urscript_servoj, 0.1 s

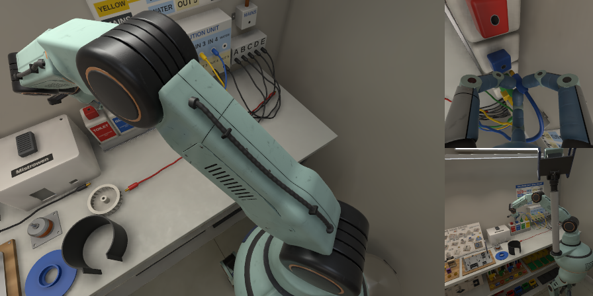R joints -30 43 70 -51 55 92, 666 213 215, 54 -38 -75, 62 -43 66, 13, tips 0 -13 132, 14 6 132, -13 6 132. Torso joints 307. Base. Head -32 58. Camera 28 174 695, 45 -28 -85, -53 -85 0
servoj([-0.5239, 0.7472, 1.2201, -0.8847, 0.9516, 1.6071])
rq_move(232)
set_thumb([0.000, -0.013, 0.132])
set_index([0.014, 0.006, 0.132])
set_middle([-0.013, 0.006, 0.132])
set_torso([0.307])
set_base([0.000, 0.000, 0.0000])
set_head([-0.5568, 1.0113])

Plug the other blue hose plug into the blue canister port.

servoj([-0.5239, 0.7485, 1.2251, -0.8923, 0.9467, 1.6179])
rq_move(255)
set_thumb([0.000, -0.012, 0.131])
set_index([0.002, 0.003, 0.123])
set_middle([-0.001, 0.005, 0.123])
set_base([0.000, 0.000, 0.0002])
